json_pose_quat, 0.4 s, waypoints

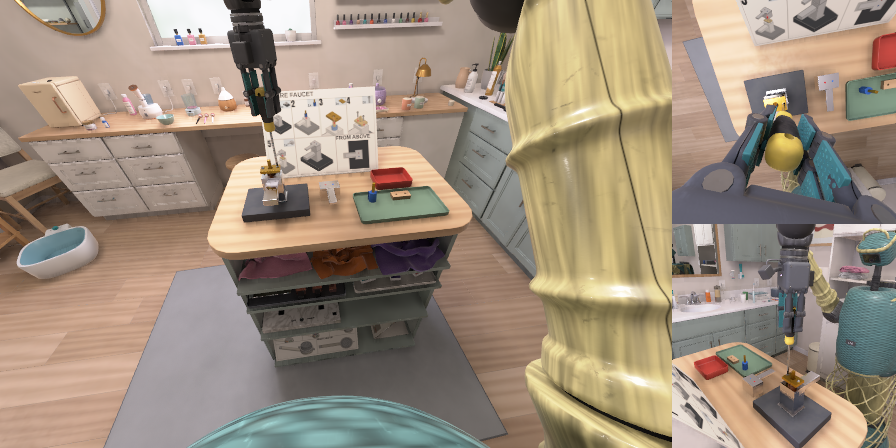R 775 117 299, 0 -1 -100, -37 -93 1, 31. Base. Camera 132 -34 463, 76 -2 -65, -4 -100 -2
{"arm": {"position": [0.775, 0.117, 0.299], "rotation": [0.005, 0.983, -0.186, 0.001], "gripper": 0.031}, "base": [0.000, 0.000, 0.000]}

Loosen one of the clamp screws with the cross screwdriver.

{"arm": {"position": [0.774, 0.118, 0.298], "rotation": [-0.002, 0.966, 0.259, -0.002], "gripper": 0.000}}
